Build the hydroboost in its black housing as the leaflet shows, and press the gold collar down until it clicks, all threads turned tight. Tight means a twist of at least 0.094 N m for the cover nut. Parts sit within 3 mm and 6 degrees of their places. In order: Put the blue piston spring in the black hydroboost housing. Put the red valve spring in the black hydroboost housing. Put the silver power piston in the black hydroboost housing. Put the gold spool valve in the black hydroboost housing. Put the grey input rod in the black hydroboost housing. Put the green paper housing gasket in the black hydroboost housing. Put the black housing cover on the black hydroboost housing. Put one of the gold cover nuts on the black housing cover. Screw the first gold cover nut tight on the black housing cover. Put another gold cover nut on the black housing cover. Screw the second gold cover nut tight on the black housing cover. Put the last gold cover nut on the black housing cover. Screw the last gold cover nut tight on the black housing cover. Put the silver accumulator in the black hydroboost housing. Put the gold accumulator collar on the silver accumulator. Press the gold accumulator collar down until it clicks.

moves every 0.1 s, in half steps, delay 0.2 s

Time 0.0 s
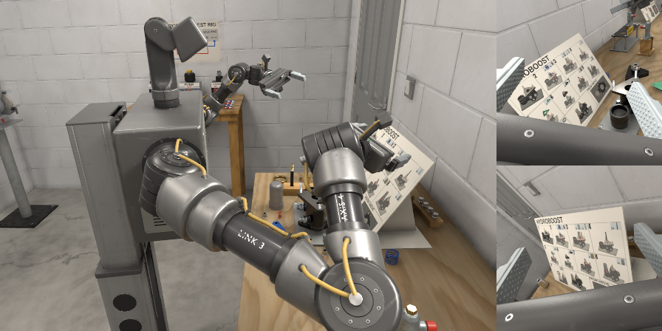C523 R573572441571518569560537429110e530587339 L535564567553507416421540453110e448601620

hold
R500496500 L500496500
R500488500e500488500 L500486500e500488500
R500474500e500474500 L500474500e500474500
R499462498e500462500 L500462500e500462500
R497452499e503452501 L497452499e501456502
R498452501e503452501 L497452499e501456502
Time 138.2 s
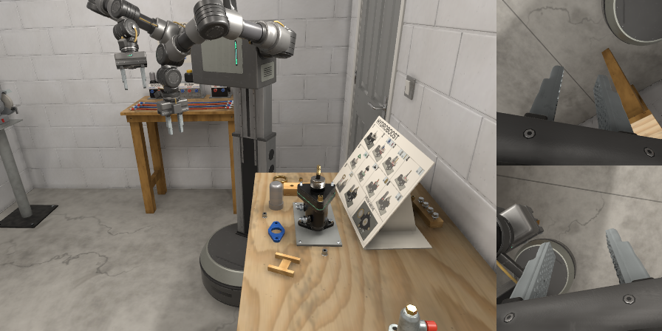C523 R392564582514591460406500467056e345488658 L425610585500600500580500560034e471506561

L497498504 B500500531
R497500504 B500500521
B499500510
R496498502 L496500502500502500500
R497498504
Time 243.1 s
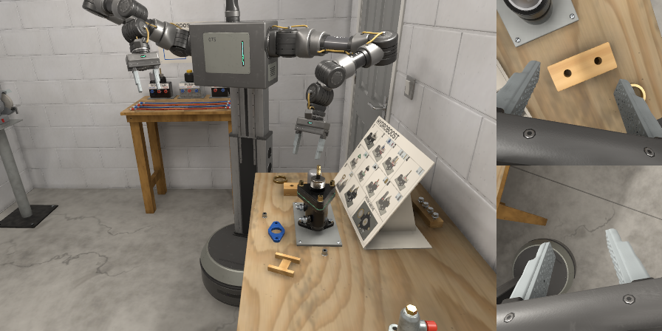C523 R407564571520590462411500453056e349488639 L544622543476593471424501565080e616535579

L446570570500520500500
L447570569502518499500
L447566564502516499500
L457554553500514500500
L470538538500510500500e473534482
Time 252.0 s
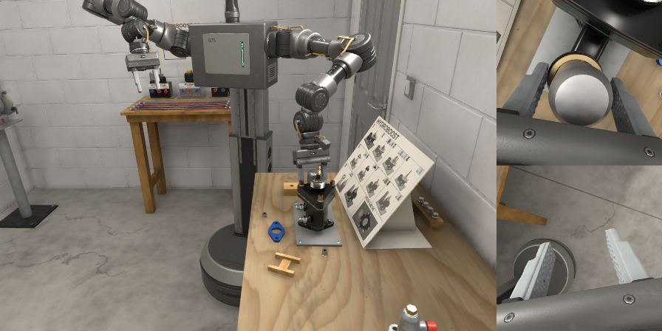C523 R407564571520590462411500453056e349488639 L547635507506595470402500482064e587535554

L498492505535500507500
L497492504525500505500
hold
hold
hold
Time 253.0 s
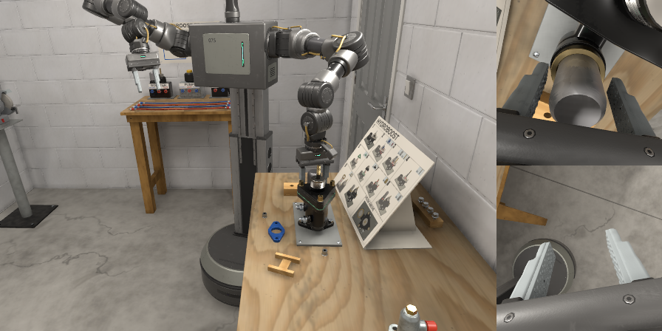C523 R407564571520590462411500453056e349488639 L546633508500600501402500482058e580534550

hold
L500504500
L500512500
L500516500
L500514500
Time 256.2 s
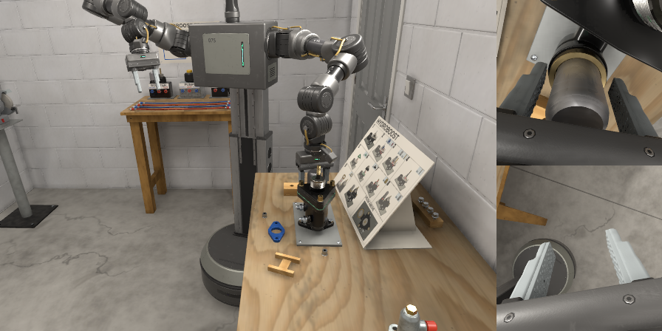C523 R407564571520590462412500453056e349488639 L547636508500600500402500481060e579536550

L496500500501500502490
L496500500501500502490
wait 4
L496498500
hold
L496496500
L496494500
hold
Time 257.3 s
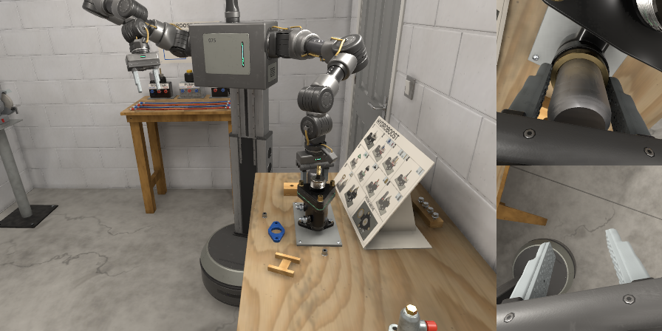C523 R407564571520590462411500453056e349488639 L547636508500600501402501481057e579536549

hold
L496494500498502501510
L496494500498502501507
hold
hold
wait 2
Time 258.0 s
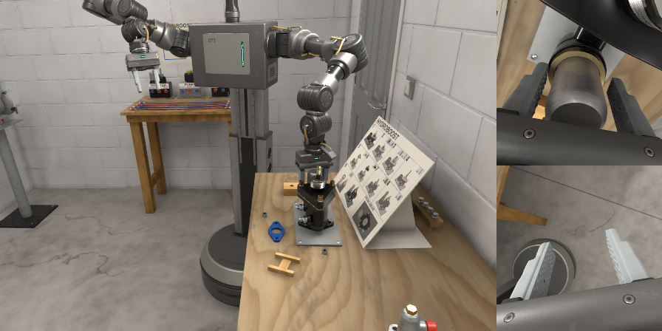C523 R407564571520590462411500453056e349488639 L546635508500600500402500482064e579535550

hold
hold
L502500499
L503500501
hold
hold
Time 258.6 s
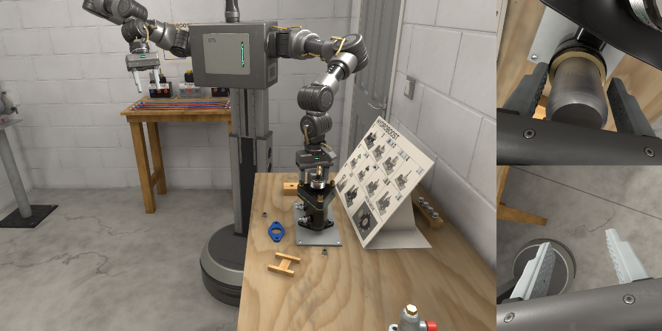C523 R407564571520590462411500453056e349488639 L546636508500600500402500482064e580536550

hold
Re497492495 L500476500e503480501
L500448500
L500428500
L500422504
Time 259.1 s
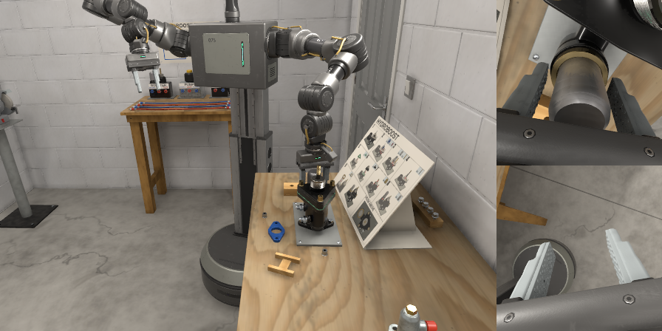C523 R407564571520590462411500453056e349488639 L547634509500600500402500482064e580534550

L497416513493502499500
L498422528486504498516
L500434545478508496500
L497440555470510495500
L495444561466510495500e552480541
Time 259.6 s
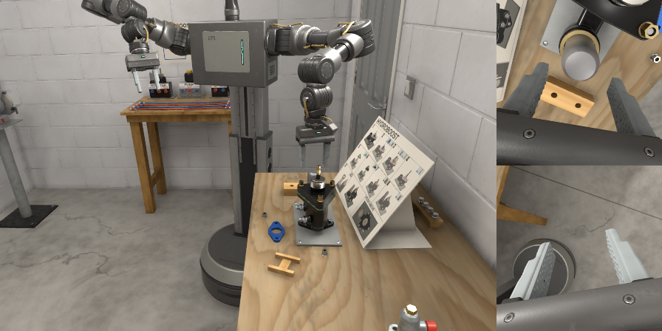C523 R407564570520590462412500453056e349488638 L547614511500600495401500483066e587524554

L494448559469510496500e540472536
L494456550474510497500e528468529
L494468537481508498500
L496484520490504498500
hold
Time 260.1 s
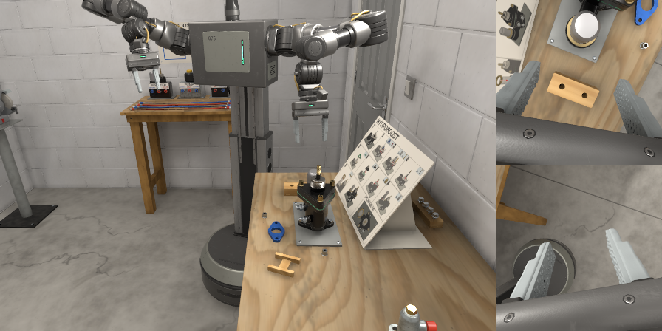C523 R407564571520590462412500453056e349488638 L546600525502594467400499492080e600517564

hold
hold
hold
hold
L499498503
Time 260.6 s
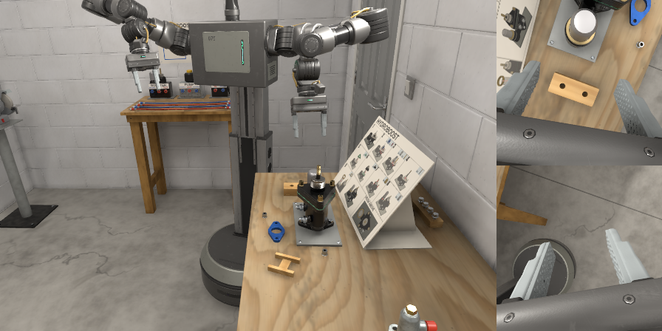C523 R407564571520590462411500453056e349488638 L546598528502593463400500494080e600516564

hold
hold
hold
hold
hold
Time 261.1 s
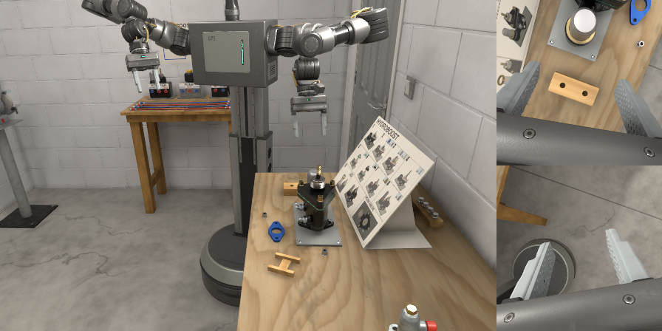C523 R407564571520590462412500453056e349488638 L546598528502593463400500494080e600516564

hold
hold
hold
hold
hold
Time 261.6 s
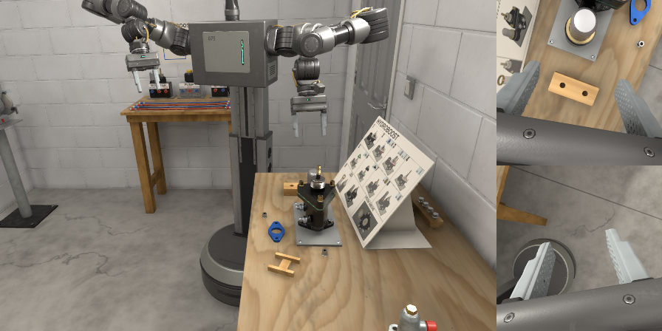C523 R407564571520590462411500453056e349488638 L546598528502593463400500494080e600516564

done
